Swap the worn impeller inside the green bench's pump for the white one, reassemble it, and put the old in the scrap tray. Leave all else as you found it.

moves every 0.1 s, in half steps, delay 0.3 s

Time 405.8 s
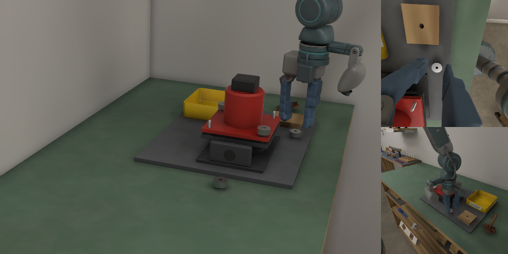C521 R567612549500600500584500446037e605466516

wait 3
R500514498
R498530498
R498534498
R500526498
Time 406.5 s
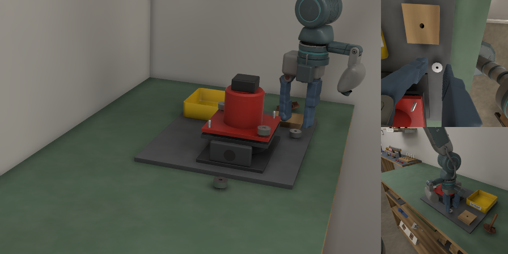C521 R567612549500600500584500446037e605466516

R498514500
R498506502
R498500502
hold
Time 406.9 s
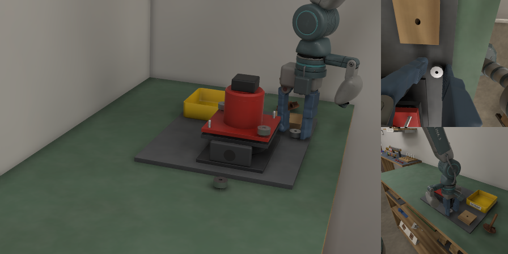C521 R567619549500600500584500446037e602470519

hold
R500498498500500500463
hold
hold
hold
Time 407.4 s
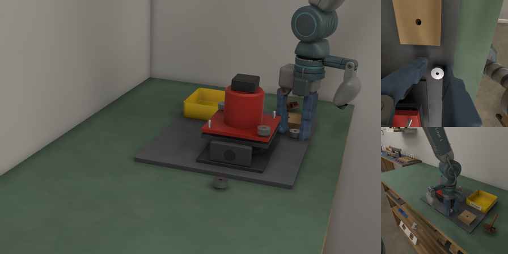C521 R566619550500600500584500446037e601471519

hold
hold
R502494498
R502488498
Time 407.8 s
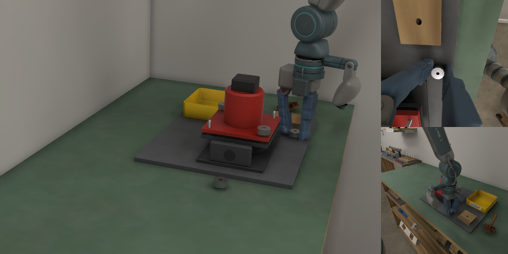C521 R566619550500600500584500446025e601471519

R502484500
R502484500
R502486498
hold
hold
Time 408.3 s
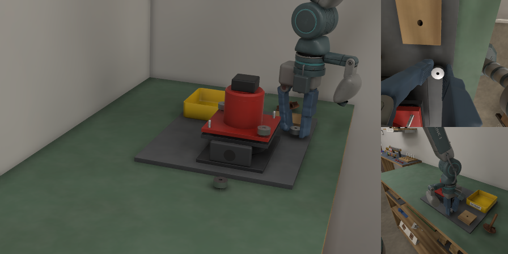C521 R566617550500600500584500446025e602470518

hold
R494484496500496500500
R490468492500492500500
R482448484500488500500
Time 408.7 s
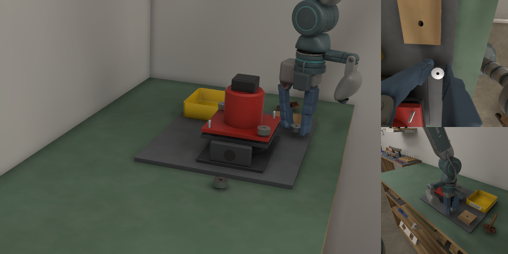C521 R566616550500600500584500446025e602469518

R478434480500484500500
R472422478500480500500
R470416476500478500500
R468414476500478500500
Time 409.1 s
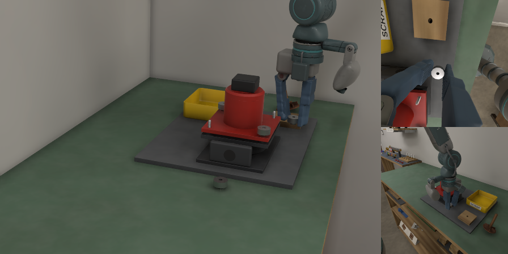C521 R563608548500600500587500451025e604466514

R468414476500478500500
R472422478498480500500
R476432482498482500500
R482452486498488500500
